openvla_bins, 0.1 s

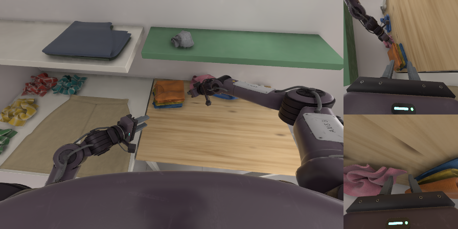R 135 -154 838, -29 -9 95, -84 49 -22, 42. L -121 31 572, 56 -29 77, -33 78 54, 35. Base. Head 0 58. Camera 666, 0 -53 -85

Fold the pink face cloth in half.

127 128 130 128 128 128 97 128 128 128 128 128 128 82 128 128 128 128 128
